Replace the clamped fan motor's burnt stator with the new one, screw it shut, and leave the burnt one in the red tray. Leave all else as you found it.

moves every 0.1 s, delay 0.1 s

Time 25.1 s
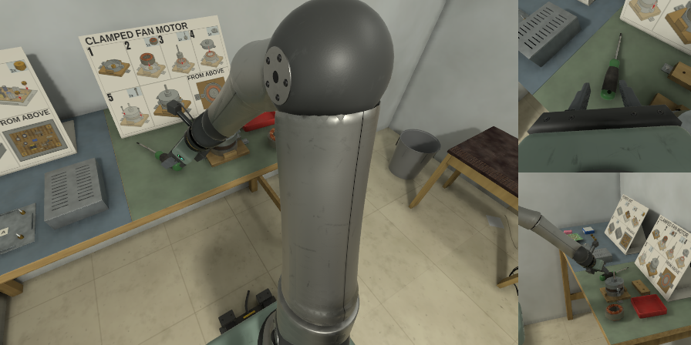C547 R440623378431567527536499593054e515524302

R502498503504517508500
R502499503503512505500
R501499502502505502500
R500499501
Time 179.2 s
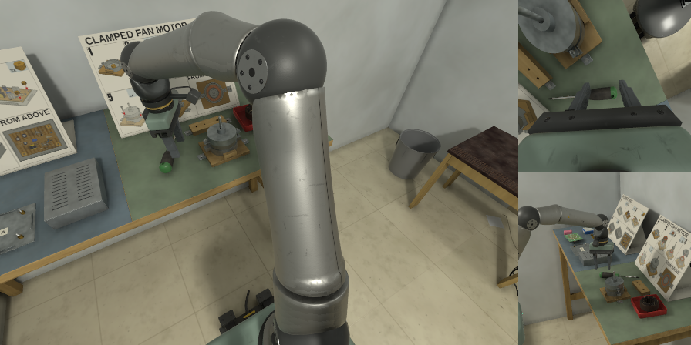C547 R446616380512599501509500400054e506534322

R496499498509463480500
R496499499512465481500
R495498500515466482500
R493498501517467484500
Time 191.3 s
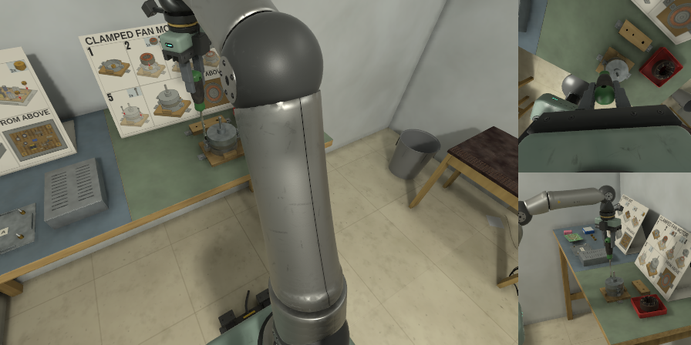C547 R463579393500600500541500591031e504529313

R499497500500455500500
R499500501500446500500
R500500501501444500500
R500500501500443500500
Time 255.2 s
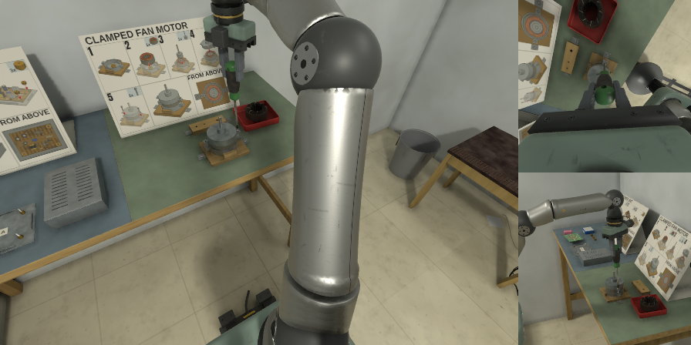C547 R484579405500600500585500447031e522534324

R499505500500524500500
R499504501500545500500
R499504501499555500500e495499499
R500504501499555500500
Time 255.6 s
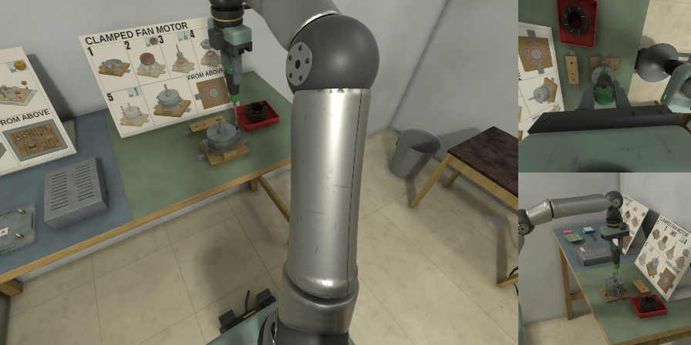C547 R484580405500600501553501415031e521533323

R500504501499542500500
R500504501499527499500
R500504501499520499500
R500504501499519500500
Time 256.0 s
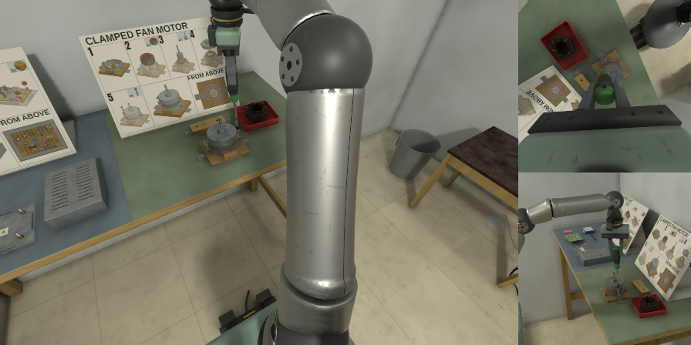C547 R483580405500600500499500400031e519533322

R500504500500520500500
R500504501500522499500
R501504501499535500500
R501504502499550500500
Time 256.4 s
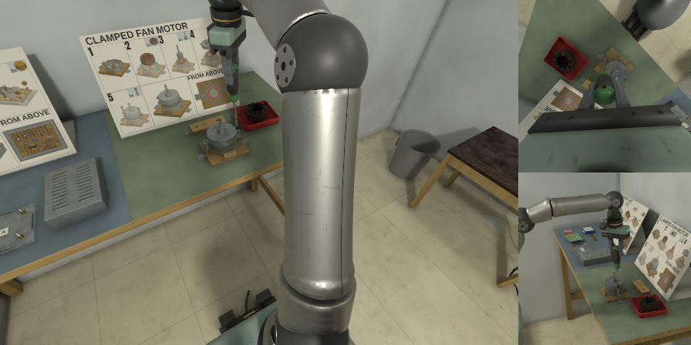C547 R483580405500600501466501406031e517532322

R501504501499556500500
R501504501499557499500
R501504501499557500500
R501504500499557500500
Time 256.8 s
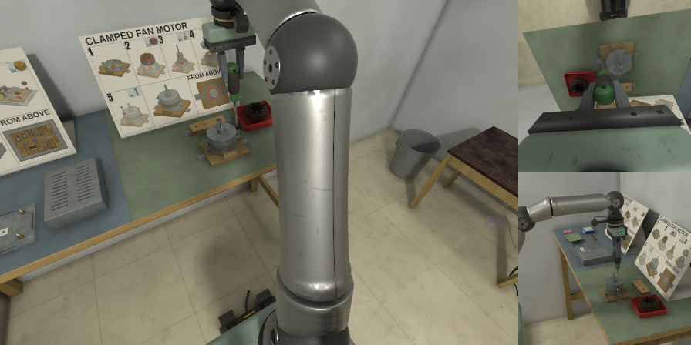C547 R484580406500600501407500463031e514532321

R501504500499558500500
R501504500499555500500
R501504500499542500500
R501504500499528500500
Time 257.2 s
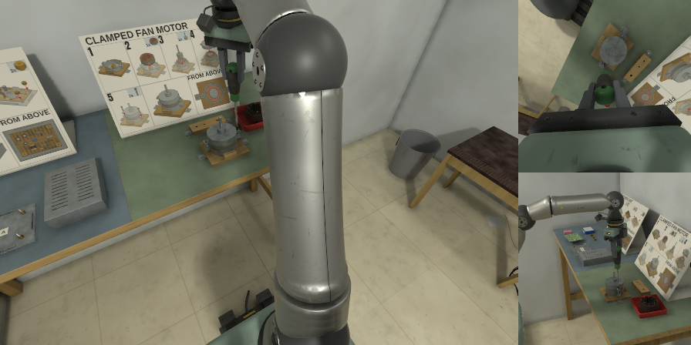C547 R484580406500600501409499542031e511532320

R500500500500495500500
hold
hold
hold
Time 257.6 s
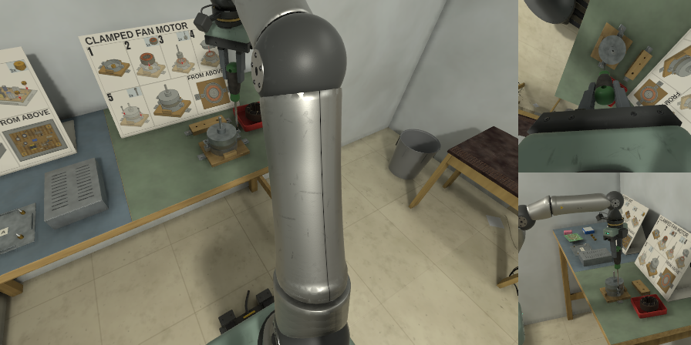C547 R484580406500600501410499543031e511531319

hold
R500502500500504500500
R500503499500508500500
R500503499500511500500
R500504499499514500500
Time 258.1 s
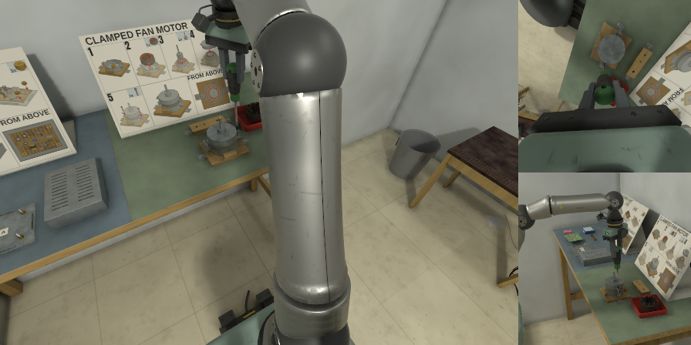C547 R484580406500600502413499550031e511531319

R500504500499514500500
R500504500499513500500
R500504500499509500500
hold
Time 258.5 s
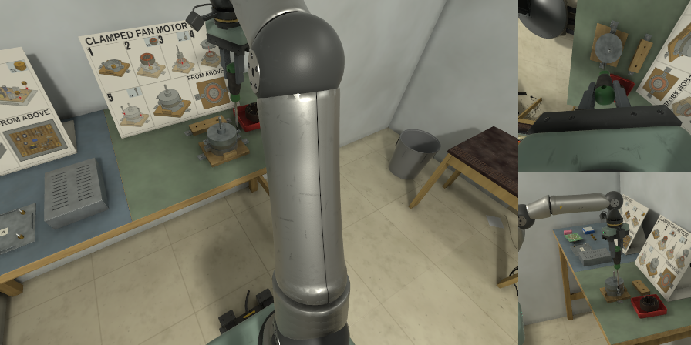C547 R484580405500600502423499564031e510531318

hold
R500504500499507500500
R500504500499513500500
R500504500499518501500
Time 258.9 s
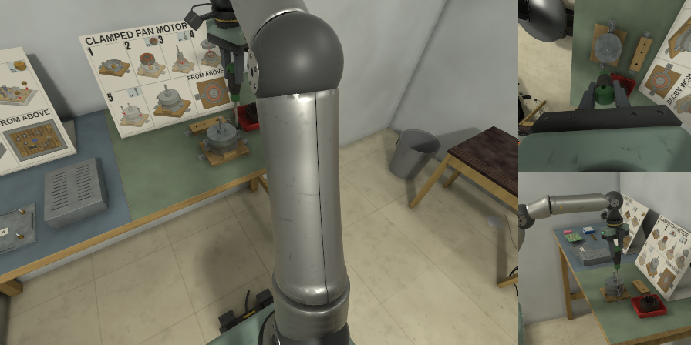C547 R484580405500600502428499569031e510531318

R500504500499520501500
R500504500499521500500
R500504499499521500500
R500504499499520501500
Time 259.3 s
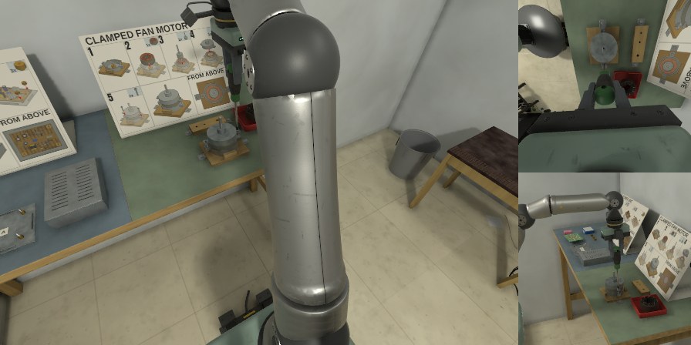C547 R484580405500600501449499586031e509531318

R500504500499518501500
R500504500499512500500
hold
hold
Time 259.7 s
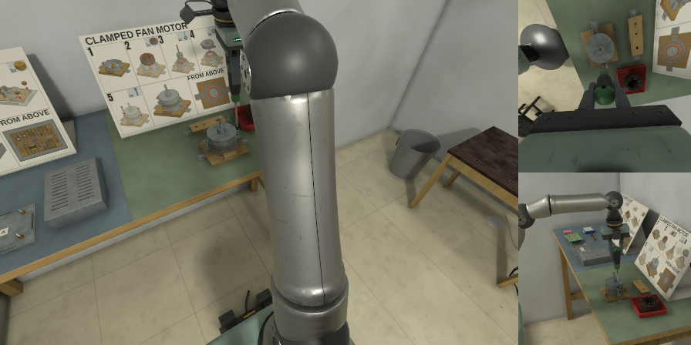C547 R484580405500600502466499594031e508531318

hold
R500502501499500500500
R499501501498498500500
R499497501
R500494500499497500500
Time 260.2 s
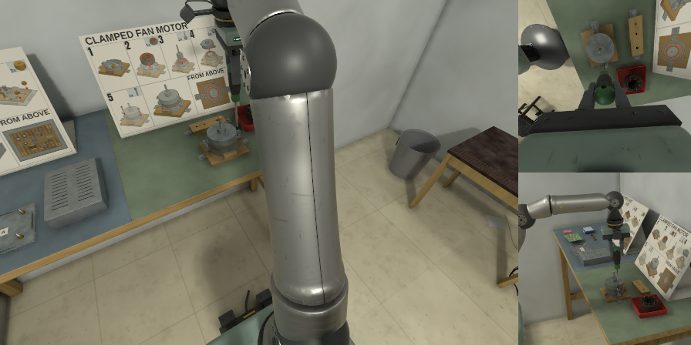C547 R484580405500600501465500594031e508531318

R500491500500489501500
R500492501500478500500
R499491500500465500500
R498491498500455500500
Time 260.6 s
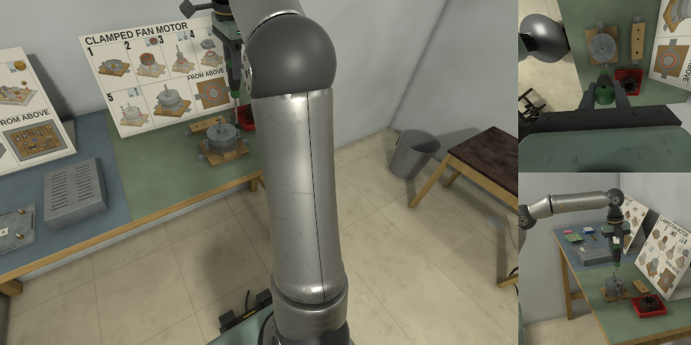C547 R484577406500600500448500586031e508532319

R497493494500450500500
R495496489500449500500
R494498487500449500500
R494497487500449500500
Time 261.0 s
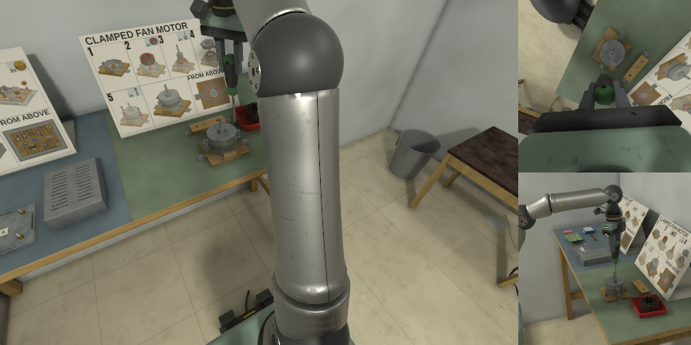C547 R483574403500600500404500529031e511531318

R494498487500449500500
R494498486500449500500
R494497486500449500500
R494497487500449500500
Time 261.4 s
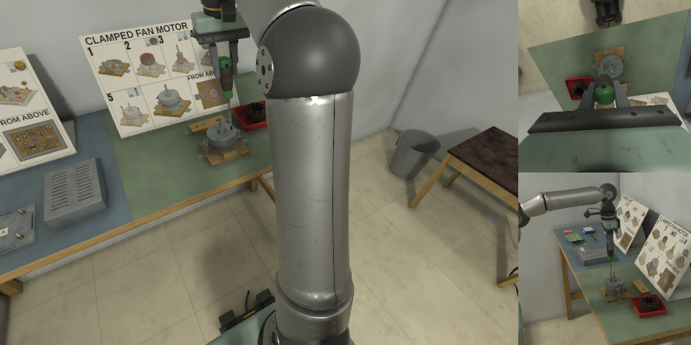C547 R480573397500600500412500452031e513528314

R494498488500449500500e507497493
R493499490500449500500e507497495
R492499493500449500500e504499498
R490499496500448500500
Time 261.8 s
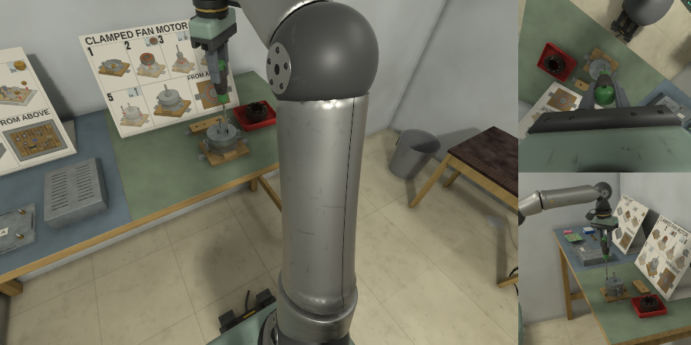C547 R477573392500600500472500404031e515527311

R489500499500448500500
R488500501500449500500
R487500502500449500500
R487500502500449500500
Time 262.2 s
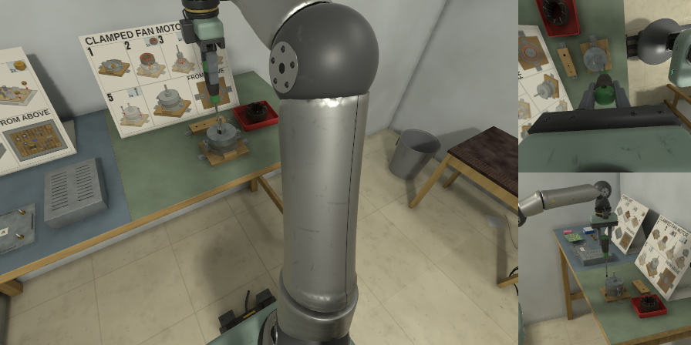C547 R472572391500600500549500413031e515528313

R488500502500449501500
R488501503500449501500
R488500503501449500500
R488500502501450500500
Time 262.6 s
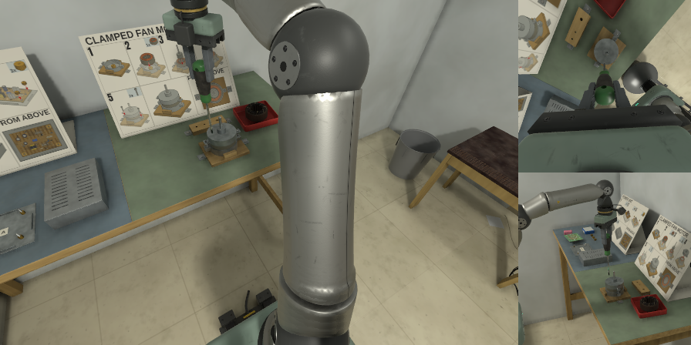C547 R467572392500600500596500474031e515530318

R490500502500459500500
R493501502500470500500
R496500501500483500500
hold
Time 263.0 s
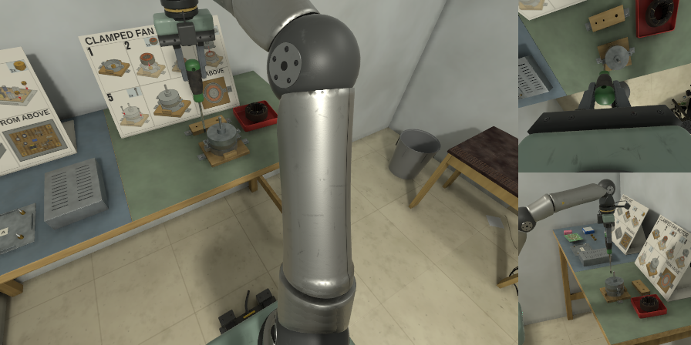C547 R463573393500600500593500536031e515532321

hold
hold
hold
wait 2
R501507499
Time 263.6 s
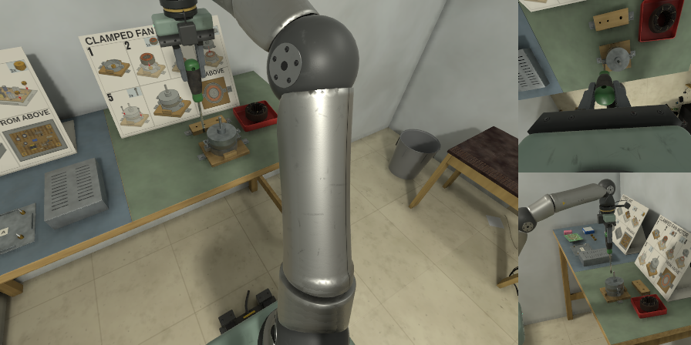C547 R462573393500600500592500540031e515533322

R501514498
R501515498
R500513499e505500501
R500510500
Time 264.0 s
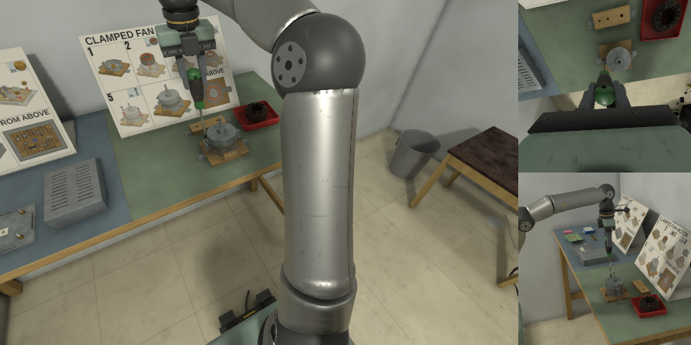C547 R463578392500600500592500540031e516532321

R500508501500501500500
R500505500500508500500
R500504500499515500500
R500504500499518500500
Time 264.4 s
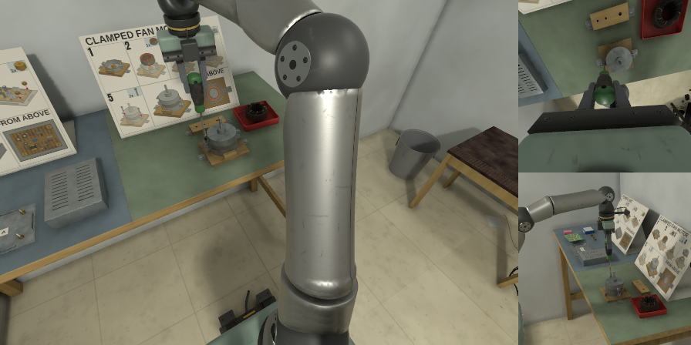C547 R463580393500600501595500532031e517532321

R500504500499518500500
R500504500500518500500
R499504500499521499500
R499504500499535500500
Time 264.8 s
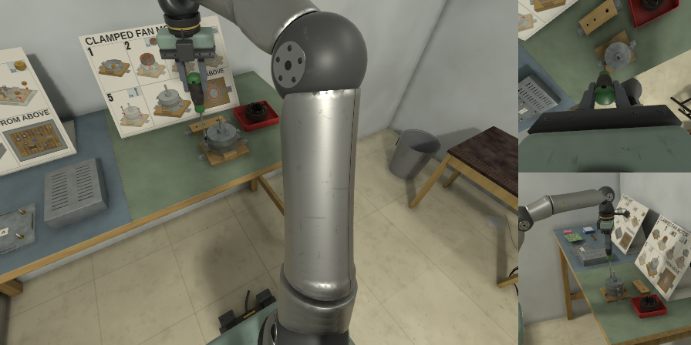C547 R462580392499600501600500504031e516531320

R499504500499547500500
R499504500500540500500
R499503500499526499500
R500503500499520500500
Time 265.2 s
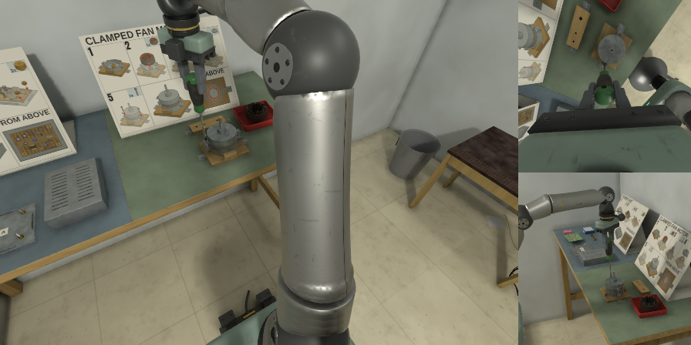C547 R462580392500600501586501449031e514531318

R500503500499519500500
R500503500500519500500
R500503500499522499500
R499503500499535499500
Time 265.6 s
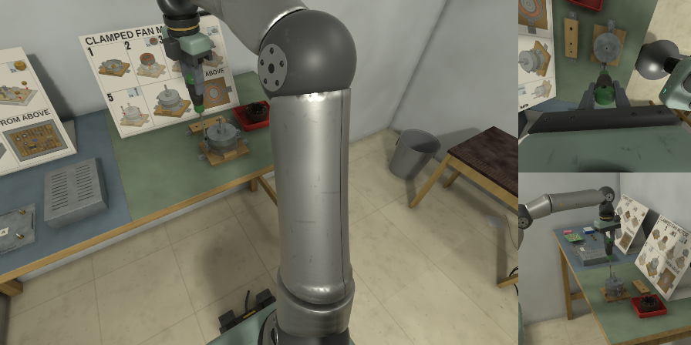C547 R462580392499600501568501427031e513530318

R499503500499546500500
R500503500499540500500
R500503500499527500500
R500503500499520499500
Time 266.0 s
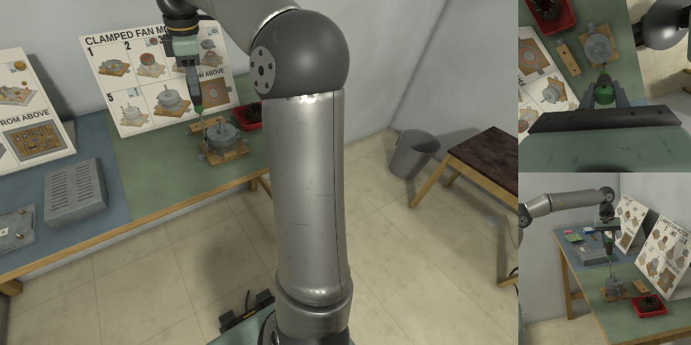C547 R462580393499600501518501402031e511530316

R500503500499519499500
R500503501499519500500
R500503500499522500500
R500503500499535500500
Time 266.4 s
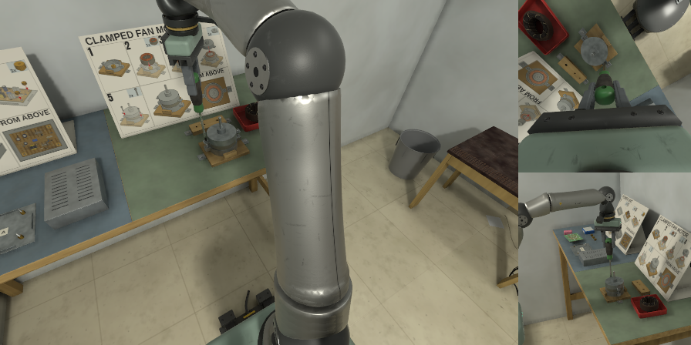C547 R462580393499600501488501401031e509530316

R500503501499549500500
R500503501498555500500
R500503501499557500500
R501503500499557500500
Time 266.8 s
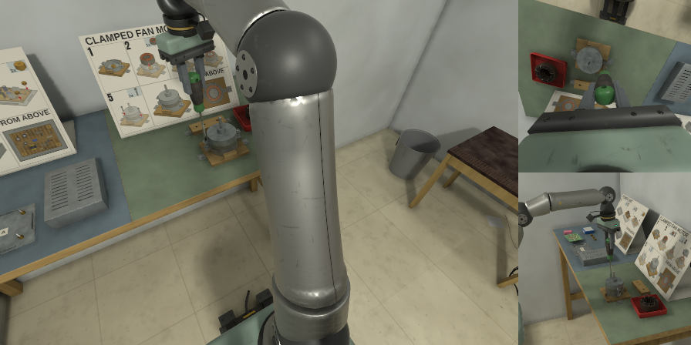C547 R462580393499600501425500434031e507530315

R501503501499557500500
R501503501499557500500
R501503500499554500500
R501503500499541500500
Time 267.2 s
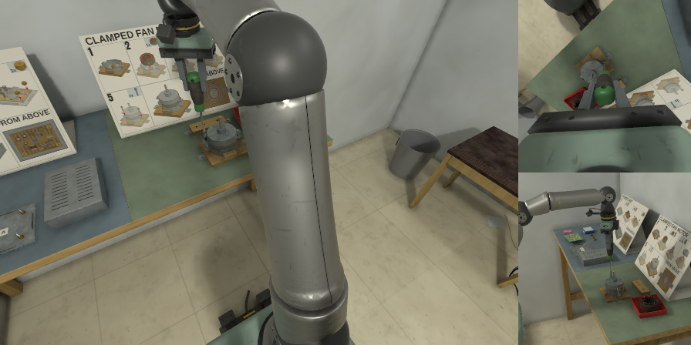C547 R462580394500600501401500514031e505530314

R500503500499527500500
R500503500499521500500
R500503499499520500500
R500503500499519500500
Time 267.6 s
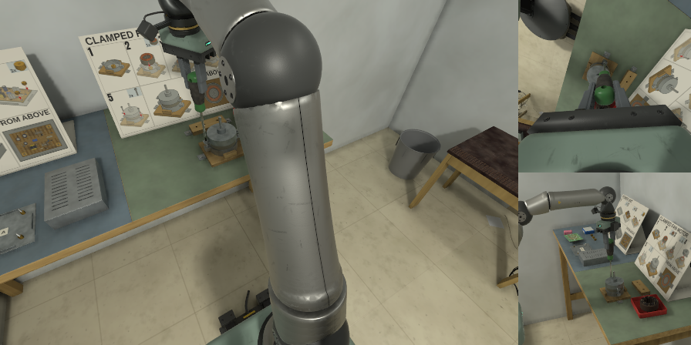C547 R462580394500600501415500553031e503529313

R500503500499522500500
R500503499499536500500e500500500
R500503499499547500500
R500503499499539500500
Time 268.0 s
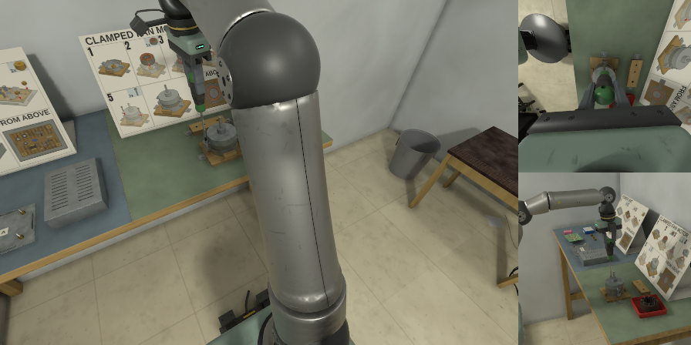C547 R463580393500600501447499585031e503529313

R500503499499527500500
R500500500500499500500
hold
hold
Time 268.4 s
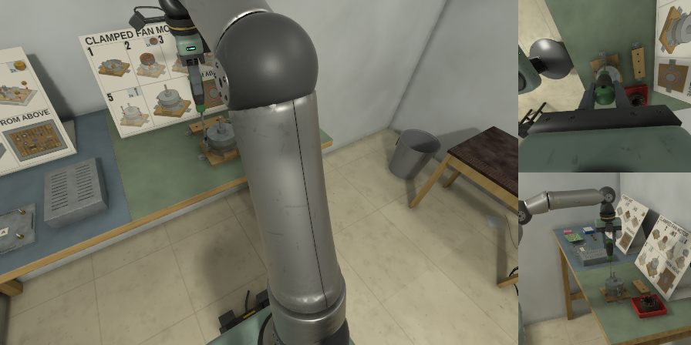C547 R463580393500600500465500594031e502529312

hold
hold
R500502500500504500500
R500503500500508500500
R500503500500511500500
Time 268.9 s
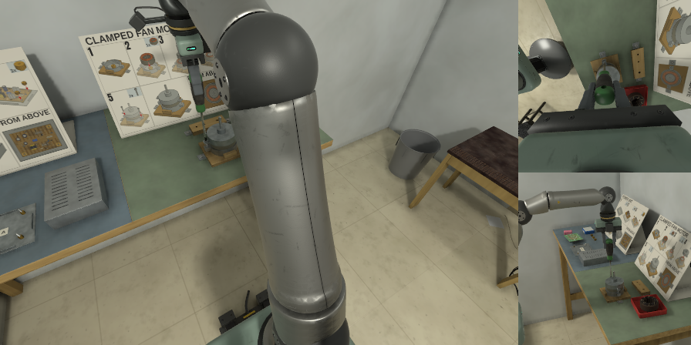C547 R463580393500600501469500595031e502529312

R500503500500513500500
R500503500500514500500
R500503500500514500500
R500503500500509500500
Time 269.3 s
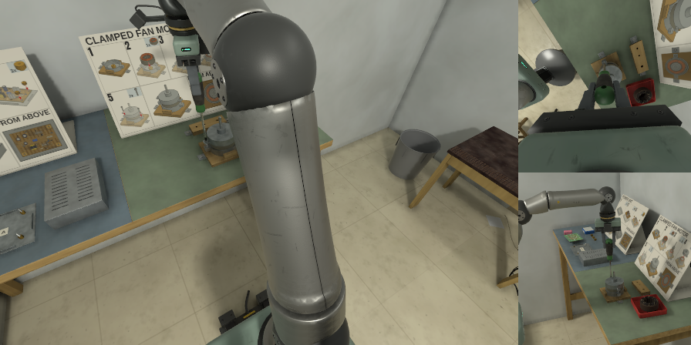C547 R463580393500600501486499599031e502529312

hold
hold
R500503501500508500500
R500503501500514500500
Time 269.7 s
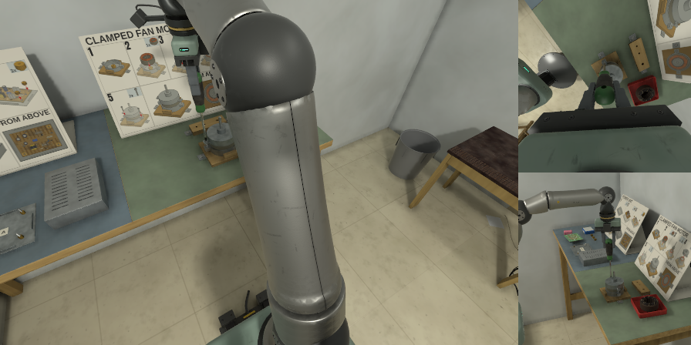C547 R463580393500600501491499600031e502529311

R500503500500517500500
R500503500500519500500
R500503500500520500500
R501503501500520501500
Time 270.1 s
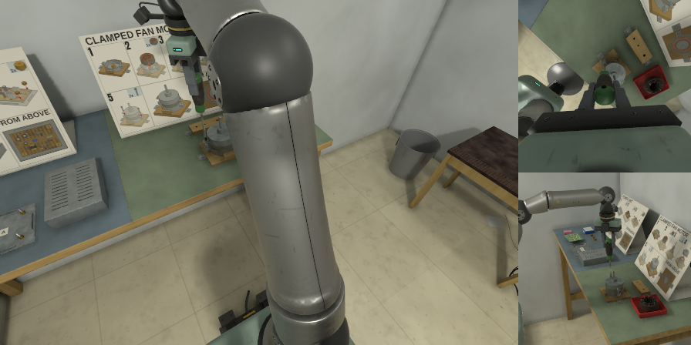C547 R463580393501600501514499599031e501529311

R501503500500519501500
R500503500500517500500
R500503500500511500500
R500503501500506500500
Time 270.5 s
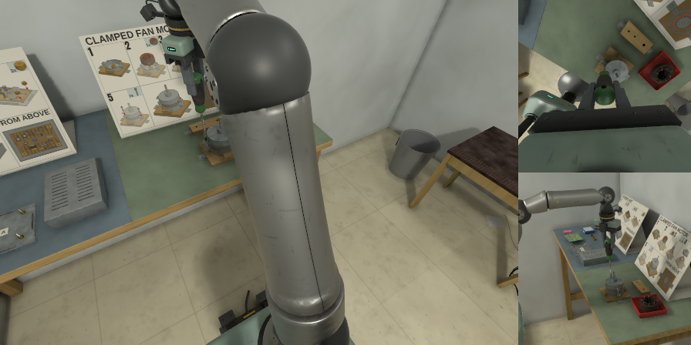C547 R463580393500600501536499593031e500529310

hold
hold
R500502501500501500505
R500501501499499500500
R501497501
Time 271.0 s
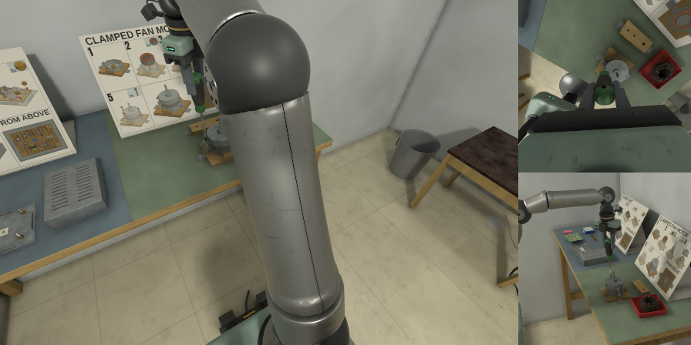C547 R463580393500600500537499593031e500529311

R500492501500498500500
R499487501500492500500
R498485502500485500500
R496490505500470500500
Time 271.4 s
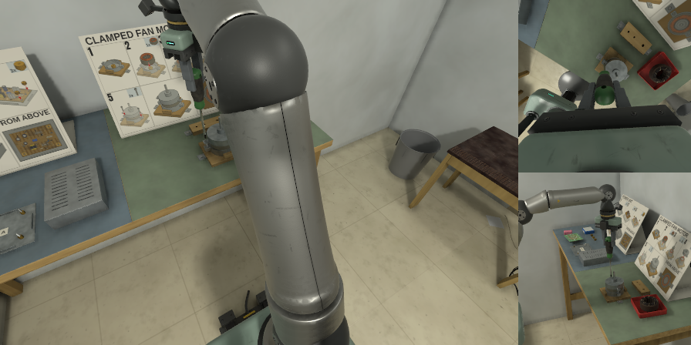C547 R463577393500600500531500595031e500530312

R493497508500455500500
R491500509500449500500
R492500509500448501500
R491500508500448501500
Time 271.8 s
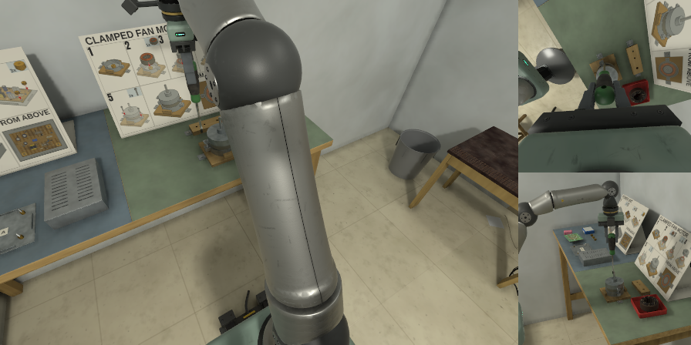C547 R460575396500600500471500596031e499532316

R491500508500447500500
R491500508501448500500
R491500508500448500500
R491500507500447500500
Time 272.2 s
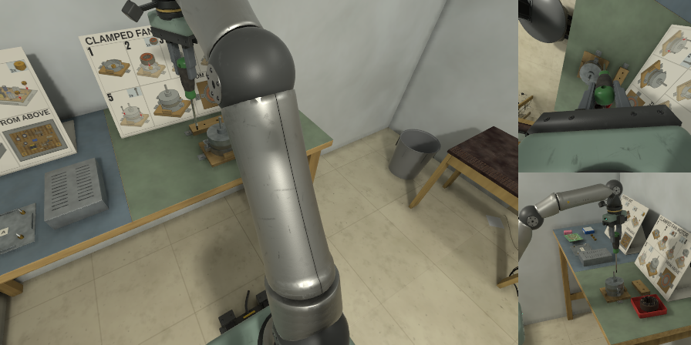C547 R456575400500600500411500545031e498536322

R491500507500448500500
R492499507501448500500
R491500507500448500500
R491500506500448500500
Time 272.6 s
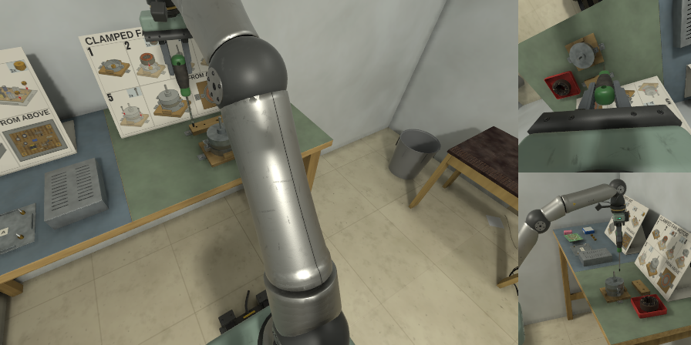C547 R452575403500600500406500467031e497540328

R491501507500448500500
R492500506501447500500
R492501507500447500500
R489502507500448499500
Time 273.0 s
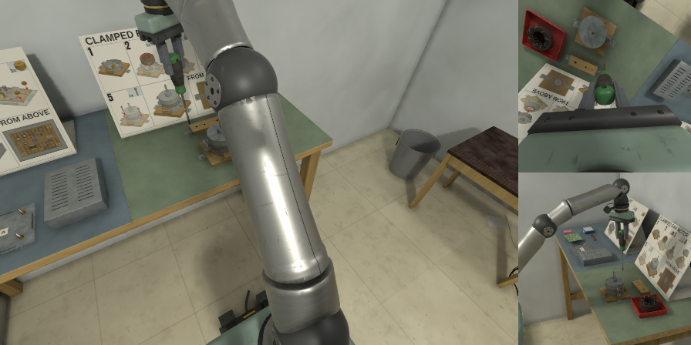C547 R448575406500600500459500409031e494546334

R485506508501448497500
R482509505504449495500
R479512502507450493500e497495494
R481513497511453493500e512477484
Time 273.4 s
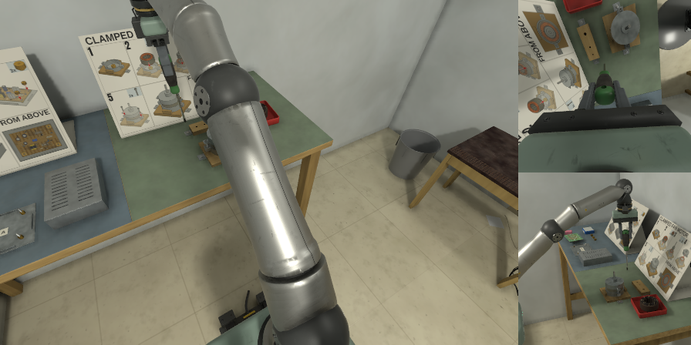C547 R442577409504600503537502407031e488553338

R485514494512457494500
R492515494513456495500
R498517497513453497500
R504519495515455498500
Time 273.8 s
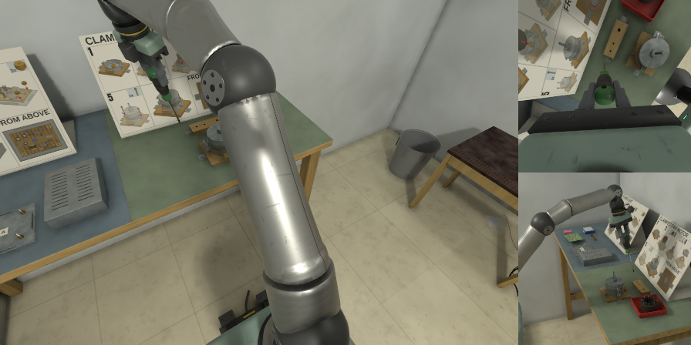C547 R435584408504597524589508454031e496542330

R507524491519461499500
R504528483522475498500
R501531475524492497500
R496532471525501498500
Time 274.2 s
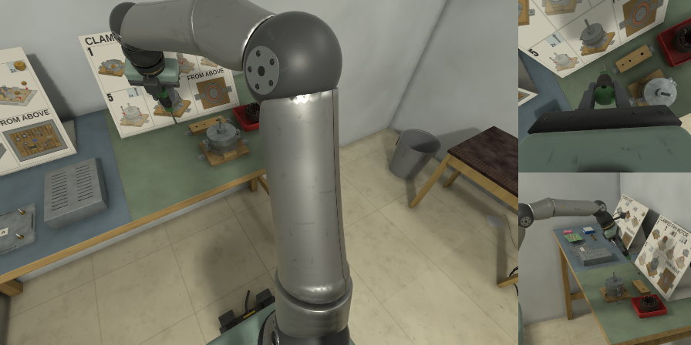C547 R436594403488586549599508512031e509529314

R495530474522504498500
R494527479517504498500
R496525483512503499500
R499524485508501500500
